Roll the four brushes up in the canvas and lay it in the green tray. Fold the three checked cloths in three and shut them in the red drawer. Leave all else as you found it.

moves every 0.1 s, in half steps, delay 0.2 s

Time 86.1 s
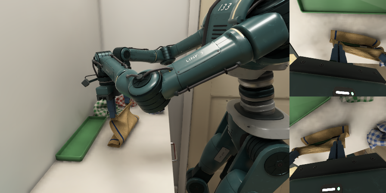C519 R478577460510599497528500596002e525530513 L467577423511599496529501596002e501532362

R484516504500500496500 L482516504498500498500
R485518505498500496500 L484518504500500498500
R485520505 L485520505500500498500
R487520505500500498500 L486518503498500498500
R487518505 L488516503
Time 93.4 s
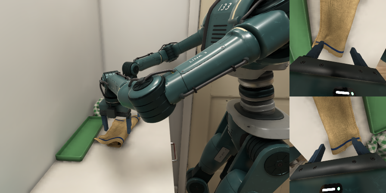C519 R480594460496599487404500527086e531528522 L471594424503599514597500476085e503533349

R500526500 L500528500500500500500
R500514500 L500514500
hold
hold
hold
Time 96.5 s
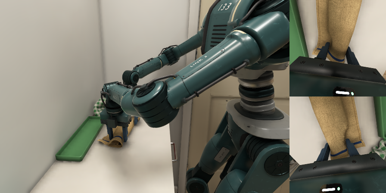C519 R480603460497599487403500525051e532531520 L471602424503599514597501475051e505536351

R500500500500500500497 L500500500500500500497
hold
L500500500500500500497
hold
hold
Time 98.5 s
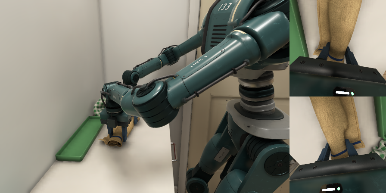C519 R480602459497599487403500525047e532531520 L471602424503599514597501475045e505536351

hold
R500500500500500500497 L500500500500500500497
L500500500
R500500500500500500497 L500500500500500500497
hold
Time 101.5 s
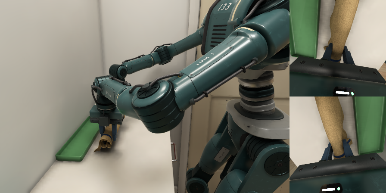C519 R467594447495599486400496508031e521528507 L464594411498599514600503492031e505533338

R470500503501500512500 L472500501501500512500
R469500505503502512500 L470502503501500512500
R469500505503502512500 L470502503501500512500
R467500505501500512500e494492497 L470500503499500512500
R467500505501500514500 L470500503499500514500
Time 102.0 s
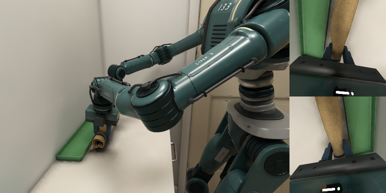C519 R460594448485598487401486508031e520528506 L457594411488598516599514492031e505533339

R467500505501500514500 L468500503501500514500
R468500503501502514500 L468500503501500514500
R468498503501502514500 L468498501501500514500e496494504
R469498505503500512500 L470498503501502512500e496492504
R469498505503500512500 L470498503501502512500
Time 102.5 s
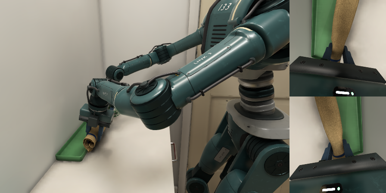C519 R451594449473596488404474508031e519528505 L448594412475596516596526493031e504533341

R469500505501502514500 L470502503501500512500
R469504505501502512500 L470504501501500512500
R471508505501500510500 L472508501501500510500
R474512503501500508500 L474514502499500508500
R480514504 L480516502
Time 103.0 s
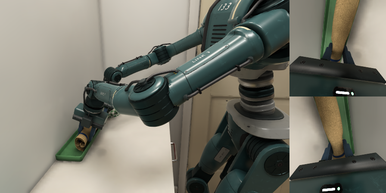C519 R442594450462592489407463507031e519528503 L440594414464592518593537493031e503532343

R484514504500502502500 L484514500
R488512503 L488512499
R492508503 L492510499
R494504501
L498502498
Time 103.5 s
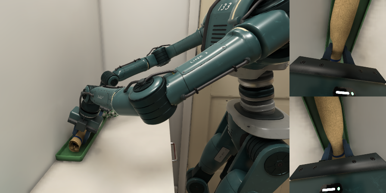C519 R437598450459590489409459507031e518529499 L434598414461590518591540493031e503533348

hold
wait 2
R500500502
R498502502 L500504500500500500500
R498504502 L498506500
R500504502
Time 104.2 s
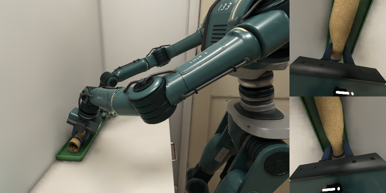C519 R436599450459590489409459507031e517529498 L433599414461590517591540493031e503533348

R500504502 L500504498
R498504502 L500504498
L500504498
hold
hold
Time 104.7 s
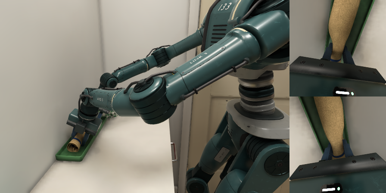C519 R436600450459590489409459507031e517530498 L433600414461590518591541494031e503533349

R500500502500500500516 L500502498498500500516
hold
hold
hold
hold
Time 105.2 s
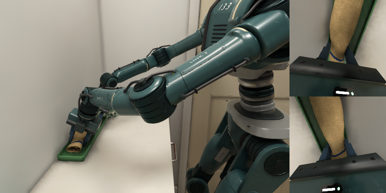C519 R436600451458590489409459507046e517530498 L433599414461590517591541493047e503533349

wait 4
R500502498
hold
hold
R502494498 L504498498500500500500
R506486499 L506488499
R508476501 L508476501
R510470499 L510470499
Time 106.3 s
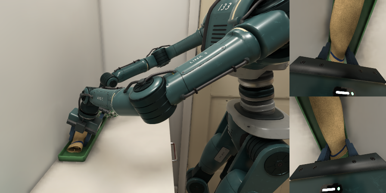C519 R436599450459590489409459507047e517530498 L433599414461591517591540493047e503533349

R514468499 L514468497
R516468500 L518468496
R520468500500500498500 L521470494500500498500
R524468502501500494500 L523470492500500496500
R526470504499500494500 L525472490501500494500
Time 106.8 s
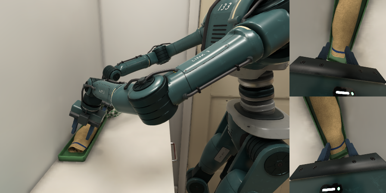C519 R440591450459590489409459507047e518527503 L437590413461590517591541493047e503531343

R528474505499500494500 L527472491499500494500
R526476504499500494500 L525474490499500494500
R524478504 L521478490501500494500
R518484504500500496500 L517484492
R512488501 L513488495
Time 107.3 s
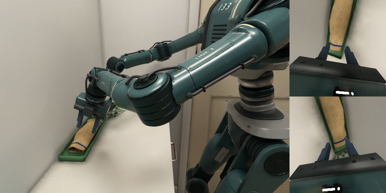C519 R447583451463592489407464508047e520524509 L444583410465592517593536493047e503529337

hold
L502500500500500498500
Le496494502
Re496492502
hold
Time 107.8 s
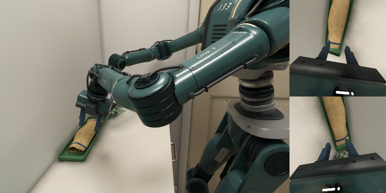C519 R450581452465593489406465507047e521523511 L447581409467593517594534493047e504528335

hold
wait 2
R500500502
R500498502
hold
hold
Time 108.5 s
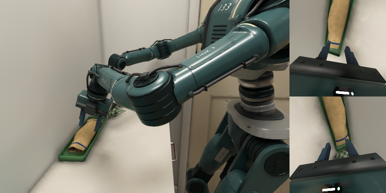C519 R450581452465593489406465507047e520522512 L447581409467593517594534493047e503527335

hold
B500501500
B500503500
B500506500
B500507500
B500507500
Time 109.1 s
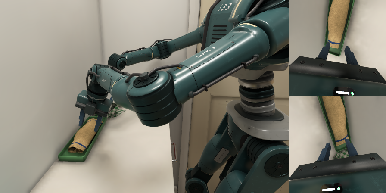C519 R449580451465593489406465507047e520522511 L446581409467593517594534493047e503527334

B500505500
hold
hold
hold
hold
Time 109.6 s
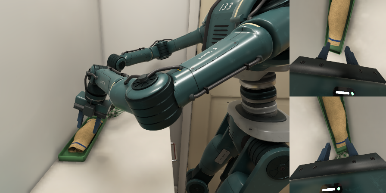C519 R449580448465593489406465507047e520522508 L446581406467593517594534493047e503527331

hold
hold
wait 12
R502502504500506500497 L504498496502500500503
R503502508498512498500 L509496491506498499500
R507504513496518496497 L514496483510496497500
